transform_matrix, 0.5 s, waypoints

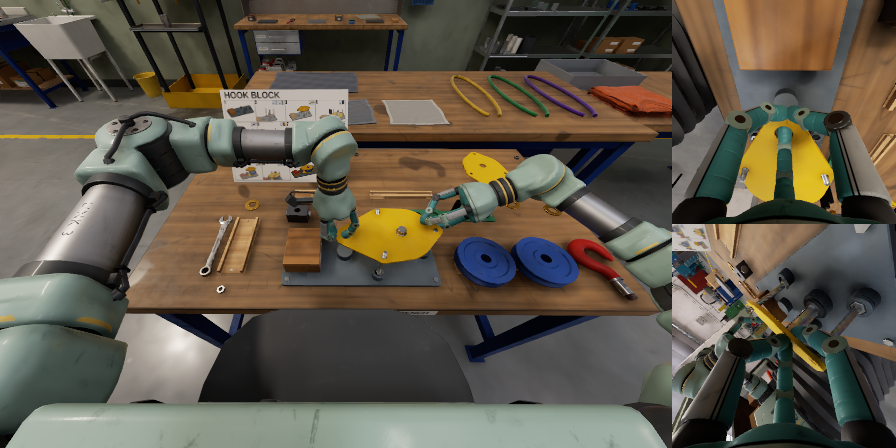R 470 -222 946, -1 85 -53, -91 -23 -35, 1, tips 0 -2 143, 14 9 148, -5 5 145. L 442 -1 921, -5 -5 -100, 87 49 -6, 8, tips 0 11 144, 7 1 143, -16 -8 146. Base. Head 0 50. Camera 104 -2 1366, 64 0 -77, 0 -100 0
right matrix: 0.423 -0.906 -0.014 0.470 -0.473 -0.234 0.849 -0.222 -0.773 -0.353 -0.527 0.946; gripper: 0.001; thumb: 0.000 -0.002 0.143; index: 0.014 0.009 0.148; middle: -0.005 0.005 0.145
left matrix: -0.492 0.870 -0.046 0.442 0.871 0.490 -0.045 -0.001 -0.017 -0.062 -0.998 0.921; gripper: 0.008; thumb: 0.000 0.011 0.144; index: 0.007 0.001 0.143; middle: -0.016 -0.008 0.146
base: 0.000 0.000 0.000
head: 0.002 0.871

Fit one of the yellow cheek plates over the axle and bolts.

right matrix: 0.399 -0.917 -0.019 0.470 -0.420 -0.202 0.885 -0.223 -0.815 -0.345 -0.465 0.937; gripper: 0.055; thumb: 0.000 0.030 0.114; index: -0.031 -0.018 0.095; middle: 0.035 -0.020 0.095
left matrix: -0.488 0.870 -0.062 0.442 0.871 0.491 0.030 -0.001 0.056 -0.039 -0.998 0.932; gripper: 0.023; thumb: -0.002 -0.012 0.128; index: -0.015 -0.012 0.134; middle: 0.019 0.022 0.107
base: 0.000 0.000 -0.001
